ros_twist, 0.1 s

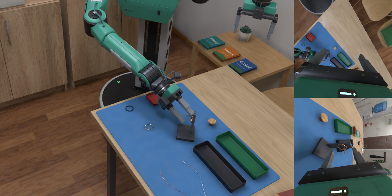R 719 350 96, 35 82 -45, 24 39 89, 62. L 491 512 372, 0 0 -100, 0 100 0, 110. Camera 1748 441 1039, -74 -18 -65, -29 95 7

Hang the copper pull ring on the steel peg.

right_twist: {linear: {x: -0.034, y: -0.115, z: 0.084}, angular: {x: 0.00, y: 0.00, z: 0.00}}
right_gripper: {position: 0.062}
left_twist: {linear: {x: 0.000, y: 0.004, z: -0.002}, angular: {x: 0.00, y: 0.00, z: 0.00}}
left_gripper: {position: 0.110}
